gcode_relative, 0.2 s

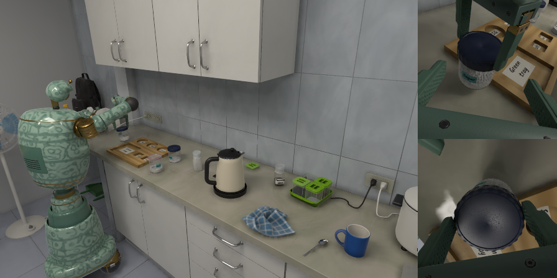R 512 -111 137, -1 0 -100, 87 -50 0, 85. L 481 -30 154, 16 -91 -39, -98 -18 0, 100. Base. Camera -1082 -1510 818, 85 36 -37, 38 -92 -3

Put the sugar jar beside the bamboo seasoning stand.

T1 G91 G1 X14.9 Y5.5 Z-1.0 A0.0 B0.1 C7.7 S75.2
T2 G91 G1 X0.6 Y0.0 Z0.2
